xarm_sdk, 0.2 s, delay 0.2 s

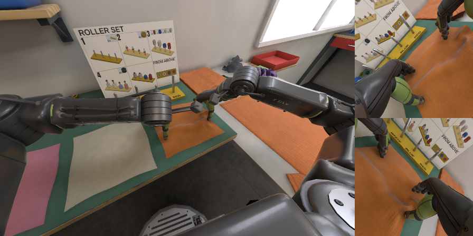R 436 -247 17, 0 0 -100, 92 39 0, 62, tips 15 13 127, 21 88 129, 4 92 125, -12 97 121, -28 97 106. L 405 -66 16, 1 0 -100, -100 9 -1, 74, tips 15 -5 126, 21 -92 127, 4 -97 125, -12 -98 122, -27 -98 105. Base. Head -17 46. Camera 95 -25 390, 67 -21 -72, -30 -96 0
right.set_servo_cartesian([436.3, -246.7, 16.7, 179.9, 0.1, 112.8])
right.set_gripper_position(553)
right.move_thumb(15.0, 12.7, 126.7)
right.move_index(20.6, 88.2, 128.5)
right.move_middle(4.0, 92.0, 125.5)
right.move_ring(-12.3, 97.1, 121.3)
right.move_little(-27.5, 97.0, 105.9)
left.set_servo_cartesian([405.2, -65.8, 15.8, -179.2, -0.2, -95.3])
left.set_gripper_position(656)
left.move_thumb(14.6, -5.5, 125.5)
left.move_index(20.9, -92.4, 127.5)
left.move_middle(3.9, -96.7, 125.3)
left.move_ring(-12.1, -98.3, 122.0)
left.move_little(-27.4, -98.3, 105.5)
base.move(0.0, 0.0, 0.0)
head.move(-17.2, 45.9)

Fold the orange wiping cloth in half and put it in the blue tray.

right.set_servo_cartesian([438.8, -246.3, 11.7, 179.5, 0.0, 112.8])
right.set_gripper_position(197)
right.move_thumb(16.6, 35.9, 121.6)
right.move_index(20.6, 72.4, 124.9)
right.move_middle(4.0, 76.8, 124.5)
right.move_ring(-12.2, 81.1, 121.3)
right.move_little(-27.7, 83.4, 109.1)
left.set_servo_cartesian([408.7, -65.1, 11.5, -178.6, -0.1, -95.2])
left.set_gripper_position(244)
left.move_thumb(16.4, -34.7, 120.9)
left.move_index(20.3, -75.6, 125.3)
left.move_middle(3.9, -80.7, 124.4)
left.move_ring(-12.1, -82.2, 122.0)
left.move_little(-27.4, -84.6, 109.5)
base.move(0.2, 0.0, 0.0)
